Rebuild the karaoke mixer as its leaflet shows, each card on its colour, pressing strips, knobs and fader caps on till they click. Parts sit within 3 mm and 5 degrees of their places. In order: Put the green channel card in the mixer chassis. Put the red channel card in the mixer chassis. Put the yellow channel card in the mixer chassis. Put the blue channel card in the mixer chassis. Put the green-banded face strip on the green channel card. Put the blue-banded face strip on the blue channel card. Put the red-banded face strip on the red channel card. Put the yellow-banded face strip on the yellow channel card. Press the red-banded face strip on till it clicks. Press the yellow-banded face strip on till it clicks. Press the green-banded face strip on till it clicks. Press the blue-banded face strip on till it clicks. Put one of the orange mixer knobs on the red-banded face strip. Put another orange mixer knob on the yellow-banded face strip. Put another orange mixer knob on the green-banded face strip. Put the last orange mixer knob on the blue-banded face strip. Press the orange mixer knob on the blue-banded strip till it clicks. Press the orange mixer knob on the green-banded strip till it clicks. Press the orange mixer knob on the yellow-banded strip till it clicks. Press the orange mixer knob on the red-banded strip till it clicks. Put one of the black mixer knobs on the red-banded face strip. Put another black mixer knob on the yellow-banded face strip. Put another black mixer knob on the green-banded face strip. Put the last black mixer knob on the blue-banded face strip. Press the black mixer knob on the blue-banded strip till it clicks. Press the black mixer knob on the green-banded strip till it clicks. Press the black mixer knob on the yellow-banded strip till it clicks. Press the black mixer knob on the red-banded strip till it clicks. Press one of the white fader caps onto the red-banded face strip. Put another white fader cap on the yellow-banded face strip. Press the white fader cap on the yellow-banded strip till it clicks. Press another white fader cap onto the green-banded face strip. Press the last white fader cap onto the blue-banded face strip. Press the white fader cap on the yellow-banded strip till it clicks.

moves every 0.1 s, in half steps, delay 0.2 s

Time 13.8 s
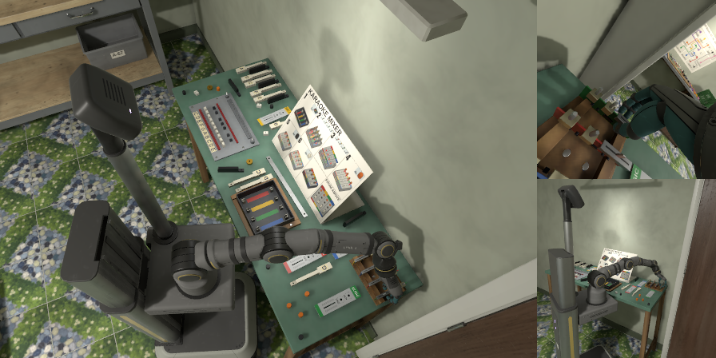C559 R602801322500600500541500409016t513525604i520553605m505553606e510743341

Rt500505500i500495500m500494500
Rt500499500i500495500m500499500
Rt500501500i500497500m500498499
Rt500509497i499497498m500496497
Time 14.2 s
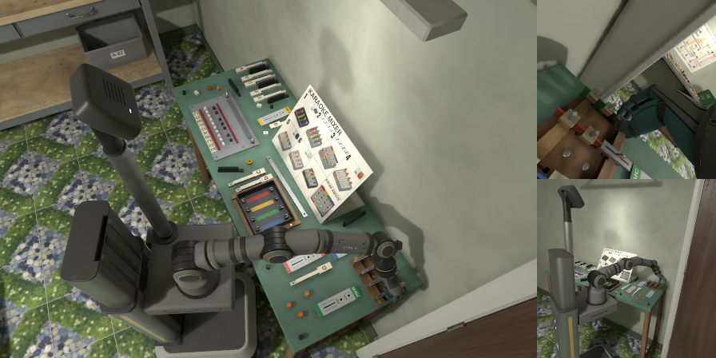C559 R602801322500600500542500409007t513528605i520548606m505548606e510743341

Rt501516494i499496497m500493496
Rt502521492i498493497m499492496
Rt502519493
R500484500t502517493i498492497m499491496
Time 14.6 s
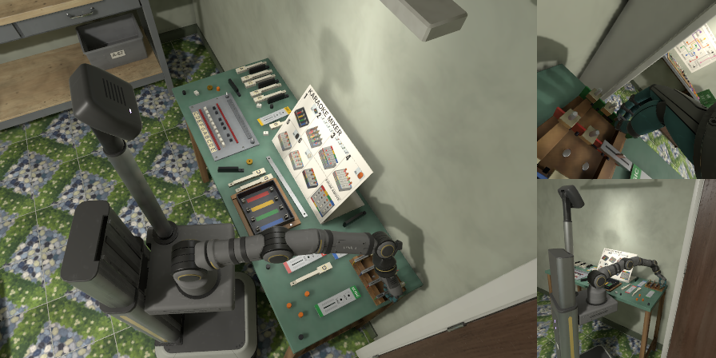C559 R602801322500600500541500409005t513530604i520548605m506548605e510743341

R500460500
R495428503
R485400510
R462396526
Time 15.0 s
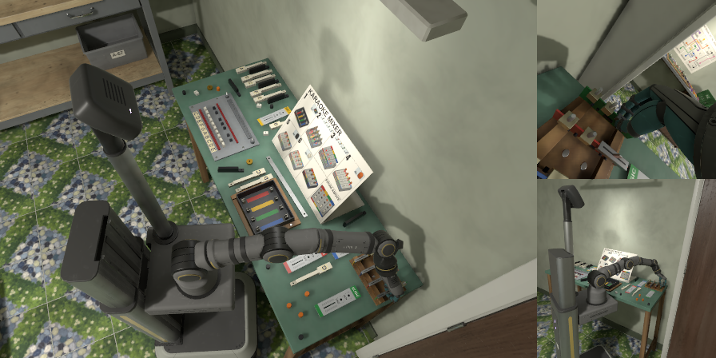C559 R602794322500600500541500409005t513530604i519548605m506548605e510741341

R430418547
R403448564
R386474574
R379488579501498502500
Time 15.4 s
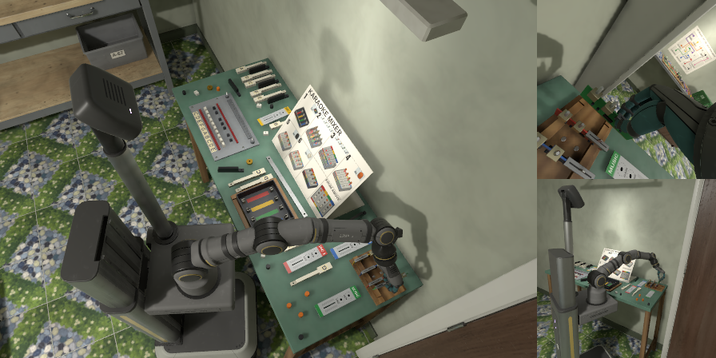C559 R591782330501600500542500409005t513530604i519548605m506548605e502725344

R376496581
R376500581
R376500581
R379500581
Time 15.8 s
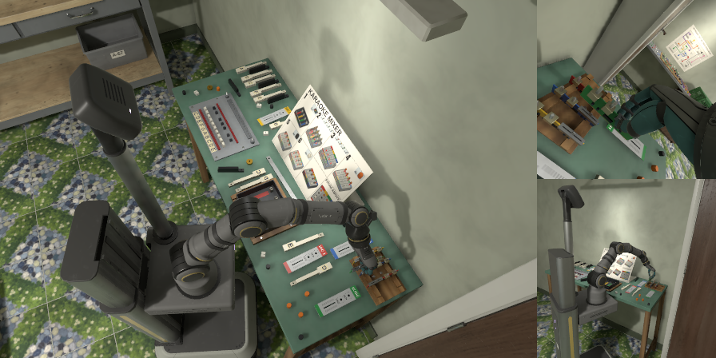C559 R575781341501600501543500410005t513530604i519548605m506548605e488710349

R379500581
R379500581
R379500581
R379500581
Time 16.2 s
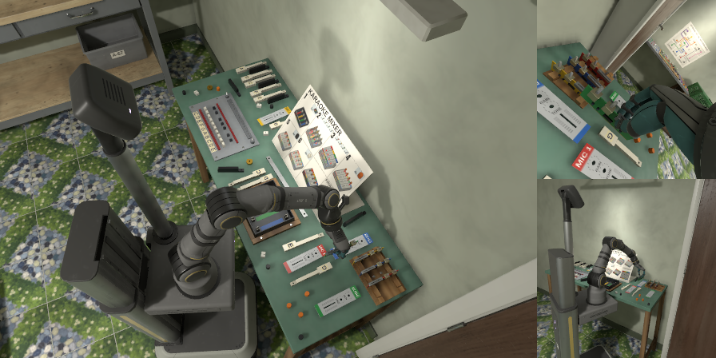C559 R556781355501600501543500410005t513530604i519548605m506547605e475702350

R380500580
R380500583
R380500583501500502500
R380500583t501516494
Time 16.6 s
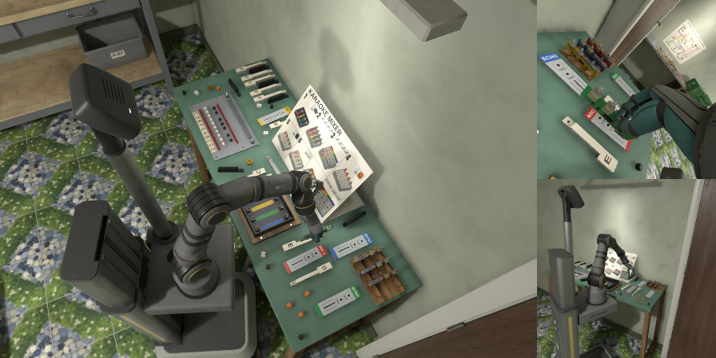C559 R537781368501600501543500410005t513531604i519548605m506547605e466699350

R380500583
R380502583
R379504581
R391520574
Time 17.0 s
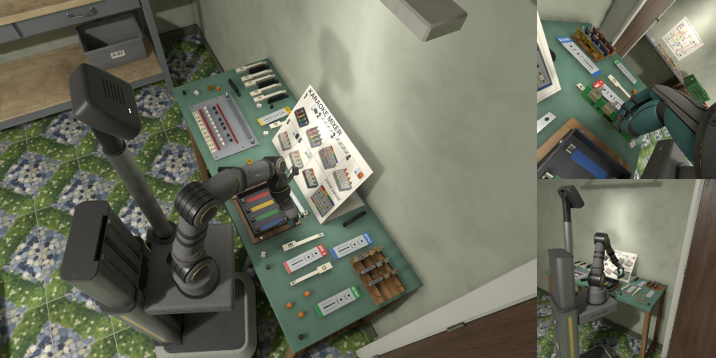C559 R518782381501600501543501410005t513530604i519548605m506547605e460697350

R407544563
R435560543501498502500
R464564525
R483552511
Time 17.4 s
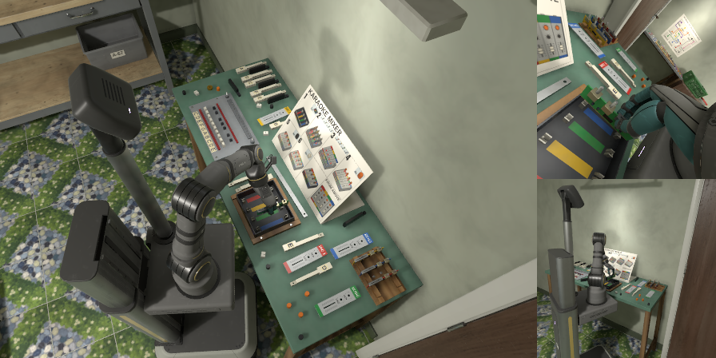C559 R503787392501600501543500410005t513530604i519548605m506547605e460698354

hold
hold
hold
hold
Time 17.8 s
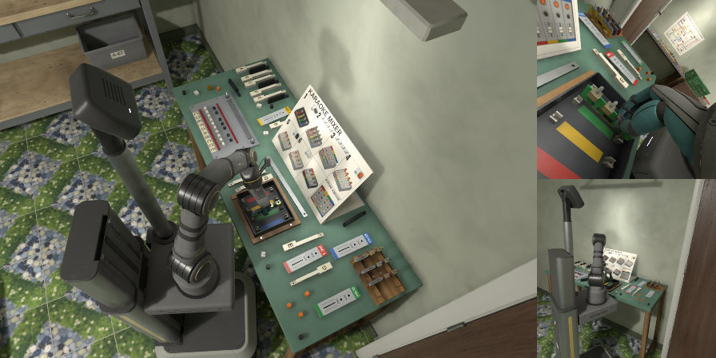C559 R501793394500600501544501410005t513530604i519548605m506547605e461700358

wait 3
R503500498
hold
hold
R501502497497500499500
R501506497493498500500
R499510498490496499500
R499512498488494500500
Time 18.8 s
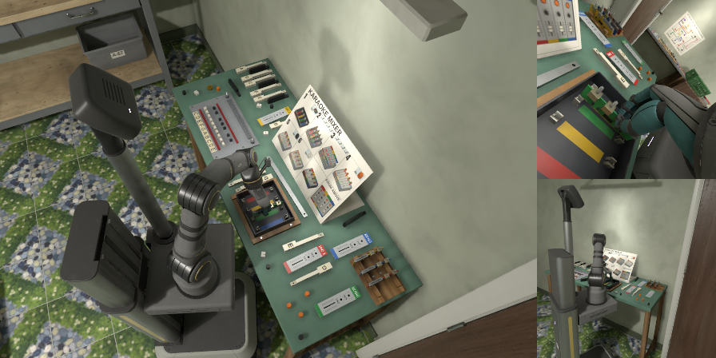C559 R501794394500600500544500410005t513530604i519548605m506547605e462700358

R499514498
R501514497e514508510
R502514499
R504510500t500516494
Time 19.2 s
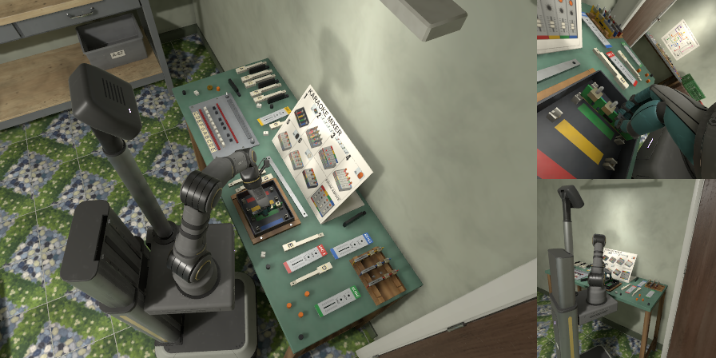C559 R501796394500600495546495411005t513530604i519548605m506547605e463702361

R506510501501500497500
R504510500502500496500
R502512499503500493500
R501514497
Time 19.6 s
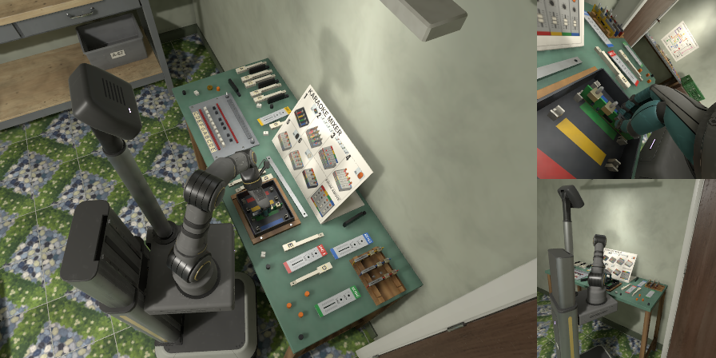C559 R501798394501600495546495411005t513530604i519548605m506547605e464702362

R501514497502500496500
R501516497
R501514497
R501510497
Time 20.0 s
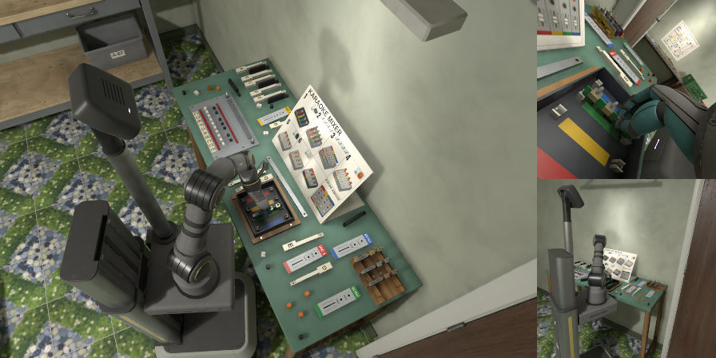C559 R501800394504600496546495411005t512530604i519548605m506547605e464703362

hold
R501502497
hold
hold
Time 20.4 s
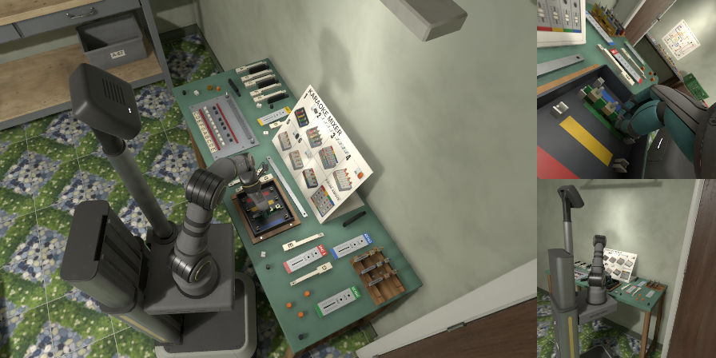C559 R501801394504600496546495411005t513530604i519548605m506547605e465703363

Rt500509497i500495498m499495498
Rt500501500i500499500m500499500
Rt500499500i500501500m500501500
Rt500499500i499502500m500502500
Rt500498500i499503500m500503500
Rt500498500i500503500m500503500
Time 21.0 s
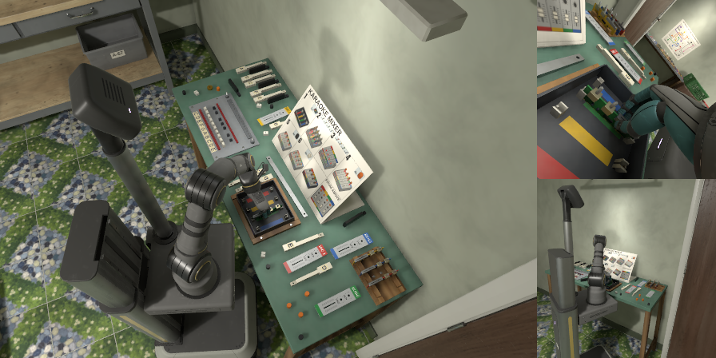C559 R501801394504600496546495411008t513528605i520549605m506548605e465703363

Rt500496500i500503500m500503500
Rt500498500m500503500
Ri500502500m500503500
Ri501501500
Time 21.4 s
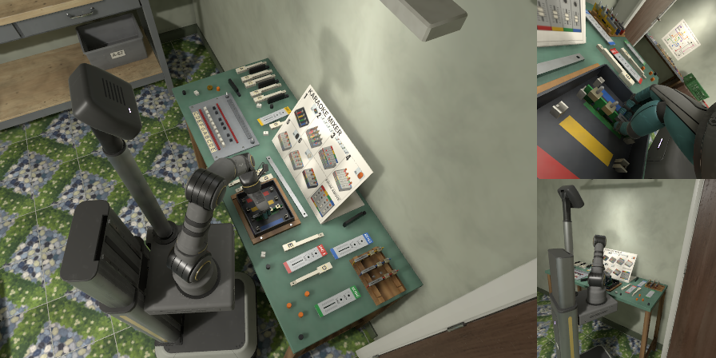C559 R501802394504600496546495411014t512525604i519552605m506552605e465703363

R502488499i501501500
R502462499
R505428497
R512398490
